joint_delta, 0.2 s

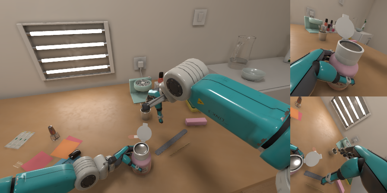R joints 102 -10 -85 58 -100 56 -162, 403 171 203, 5 7 -100, 59 81 8, 63, tips 10 -8 81, 14 69 82, 3 70 83, -8 70 80, -19 69 68. L joints -3 63 -25 106 60 6 67, 348 183 42, 38 -85 -37, -91 -41 0, 56, tips 10 3 82, 14 -63 83, 2 -63 83, -8 -63 80, -18 -59 72. Torso joints 280. Camera 130 46 449, 73 41 -55, 49 -87 0

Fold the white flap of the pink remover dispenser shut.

R472498482496484474500500 L501500500500500499501485t500478501i500514500m500507500r500505501l500500500
